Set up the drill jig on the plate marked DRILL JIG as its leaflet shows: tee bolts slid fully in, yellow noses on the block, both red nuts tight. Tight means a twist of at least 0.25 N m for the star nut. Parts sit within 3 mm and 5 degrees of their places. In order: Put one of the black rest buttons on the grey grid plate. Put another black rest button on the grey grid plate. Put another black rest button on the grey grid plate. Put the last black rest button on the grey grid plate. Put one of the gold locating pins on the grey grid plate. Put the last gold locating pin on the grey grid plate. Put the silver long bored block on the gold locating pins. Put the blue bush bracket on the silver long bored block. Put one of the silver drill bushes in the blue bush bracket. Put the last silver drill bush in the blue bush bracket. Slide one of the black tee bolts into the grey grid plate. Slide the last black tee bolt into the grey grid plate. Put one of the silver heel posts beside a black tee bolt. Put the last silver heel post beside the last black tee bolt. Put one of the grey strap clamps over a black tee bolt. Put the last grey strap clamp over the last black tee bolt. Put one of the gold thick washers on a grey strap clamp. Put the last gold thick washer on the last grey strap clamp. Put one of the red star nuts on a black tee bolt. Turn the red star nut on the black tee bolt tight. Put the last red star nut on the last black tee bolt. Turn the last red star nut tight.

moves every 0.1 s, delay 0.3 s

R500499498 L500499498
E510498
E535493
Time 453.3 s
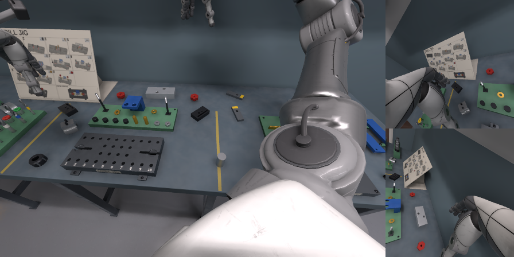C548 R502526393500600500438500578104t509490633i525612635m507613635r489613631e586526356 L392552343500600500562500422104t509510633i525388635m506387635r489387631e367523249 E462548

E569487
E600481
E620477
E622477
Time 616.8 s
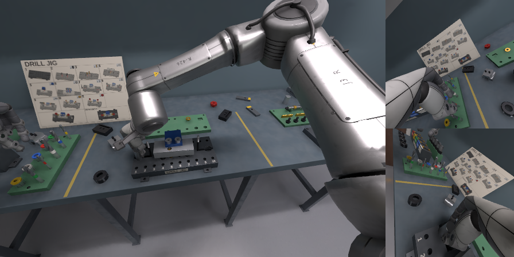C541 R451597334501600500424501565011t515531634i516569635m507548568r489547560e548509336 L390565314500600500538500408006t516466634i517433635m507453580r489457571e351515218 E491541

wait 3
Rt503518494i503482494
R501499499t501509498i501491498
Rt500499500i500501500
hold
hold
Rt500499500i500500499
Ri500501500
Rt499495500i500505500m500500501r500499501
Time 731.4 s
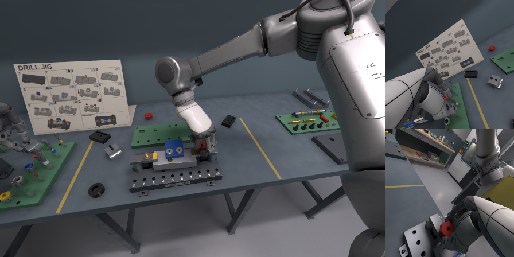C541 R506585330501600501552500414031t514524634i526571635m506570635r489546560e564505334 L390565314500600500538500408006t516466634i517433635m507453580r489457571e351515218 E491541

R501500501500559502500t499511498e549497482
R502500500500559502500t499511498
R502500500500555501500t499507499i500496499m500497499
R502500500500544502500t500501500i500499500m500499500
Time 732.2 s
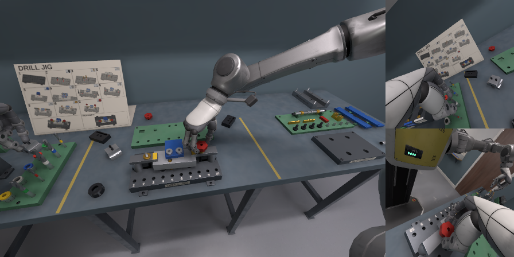C541 R506585330501600500413501451032t514523634i526572635m506572636r489546560e600501320 L390565315500600500538500408006t516466634i517433635m507453580r489457571e351515218 E491541

R501500500500500501500t499496500i500504500m500504500
Rt499494500i500509500m500510500r500498504
Rt499496500r500499506
Rt500499500r500499506
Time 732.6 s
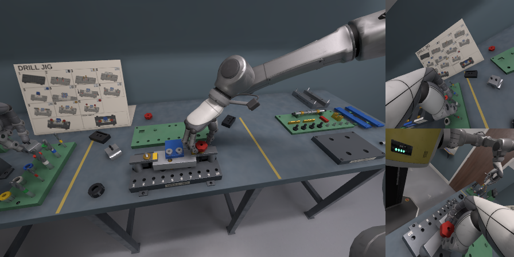C541 R506585330500600500411500455036t514521634i526574635m506573636r489546560e601501320 L390565315500600500538500408006t516466634i517433635m507453580r489457571e351515218 E491541

R501499499t500501500r500499506
Rr500499505
Rt500501500r500499504
hold
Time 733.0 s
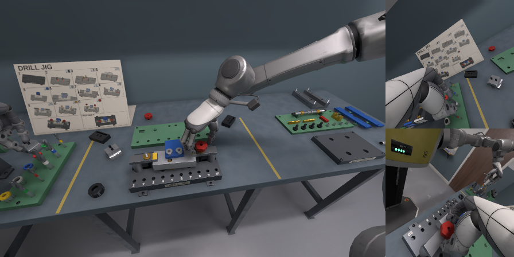C541 R506585331500600500411500455048t513518634i526582635m506582636r489544567e601501320 L390565314500600500538500408006t516466634i517433635m507453580r489457571e351515218 E491541

hold
R501499500500488500500
R501498499501474500500e484507513
R500499499500459500500
R500500499500449500500
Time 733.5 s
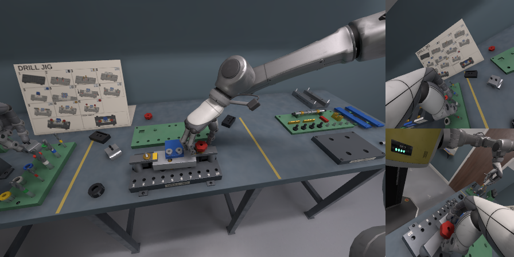C541 R506585331500600500412500453047t513519634i526582635m506583636r489543571e600501321 L390565315500600500538500408006t516466634i517433635m507453580r489457571e351515218 E491541

R500500499500443500500e453509525
R500499498500442500500
R500499497500441499500
R501500498500442499500e449500512
